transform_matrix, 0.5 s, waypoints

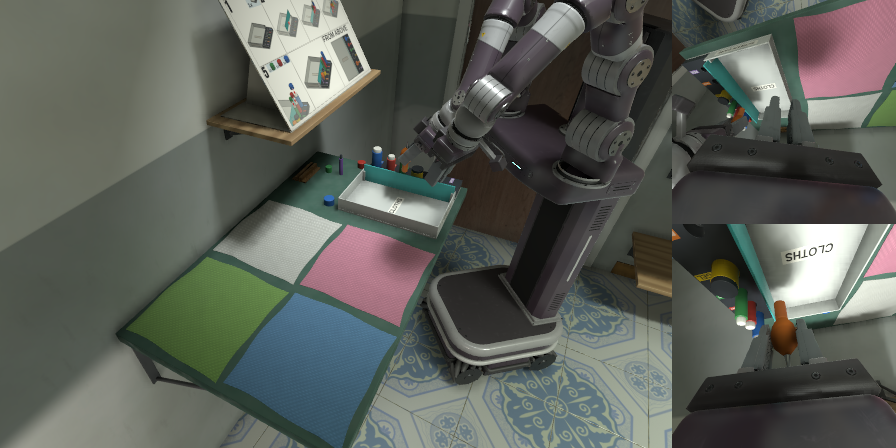R 426 -34 144, 48 -36 -80, 61 79 1, 35. L 441 189 216, 16 -34 -93, 90 44 -1, 15. Base. Camera 794 890 704, -13 -76 -64, -98 18 -1
right matrix: -0.623 0.615 0.484 0.426 0.495 0.789 -0.364 -0.034 -0.606 0.013 -0.796 0.144; gripper: 0.035
left matrix: -0.415 0.896 0.160 0.441 0.829 0.445 -0.340 0.189 -0.376 -0.008 -0.927 0.216; gripper: 0.015
base: 0.000 0.000 0.000

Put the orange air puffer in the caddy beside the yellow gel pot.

right matrix: -0.634 0.616 0.468 0.347 0.499 0.788 -0.360 -0.036 -0.591 0.005 -0.807 0.136; gripper: 0.032
left matrix: -0.415 0.895 0.162 0.441 0.829 0.445 -0.339 0.188 -0.375 -0.006 -0.927 0.216
